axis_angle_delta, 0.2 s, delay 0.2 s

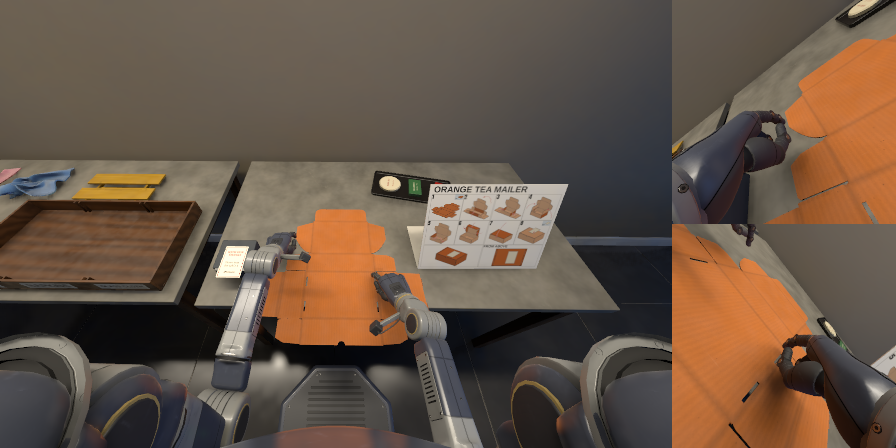R 387 -156 816, 23 -4 -97, 93 31 21, 0, tips 33 78 94, 29 109 121, 5 40 64, -9 37 59, -22 37 54. L 522 163 840, 17 -5 -98, -99 -3 -17, 0, tips 33 -78 95, 29 -110 121, 5 -40 64, -10 -38 59, -22 -38 54. Base. Head 0 52. Camera 107 1 1525, 62 0 -78, 0 -100 0

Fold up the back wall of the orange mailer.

right position: -11.1 2.1 0.3; rotation: 0.08 0.19 0.98 25.5; thumb: 0.0 0.0 0.0; index: 0.0 0.0 0.0; middle: 0.0 -0.1 0.0; ring: 0.0 0.0 0.0; little: 0.0 0.0 0.0
left position: 4.7 2.0 1.7; rotation: -0.90 0.44 0.00 22.7; thumb: 0.0 0.0 0.0; index: 0.0 0.0 0.0; middle: 0.0 -0.1 -0.1; ring: 0.0 0.0 -0.1; little: 0.0 0.0 0.1
base: 0.0 0.0 0.0
